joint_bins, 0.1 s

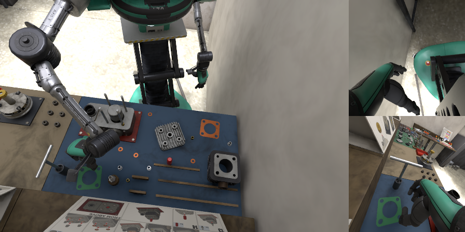R joints 78 38 -89 70 59 -109 166, 536 -347 853, 18 -14 -97, -64 -77 -1, 22, tips 16 21 106, 17 71 108, 7 43 74, -10 40 66, -21 39 60. L joints -48 5 0 123 0 -75 34, 73 212 636, -59 -27 -76, -63 -43 65, 96, tips 15 12 123, 21 -106 124, 4 -106 125, -13 -107 122, -28 -104 102. Torso joints 273. Base. Camera 767 -119 1522, -46 16 -87, 23 97 6

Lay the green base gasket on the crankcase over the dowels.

124 119 130 104 129 131 127 53 128 128 128 128 128 128 127 128 129 128 129 129 129 128 129 128 128 128 128 128 128 128 255 128 128 128 128 128 128 128 128 128 128 128 128 128 128 128 128 128 128 128
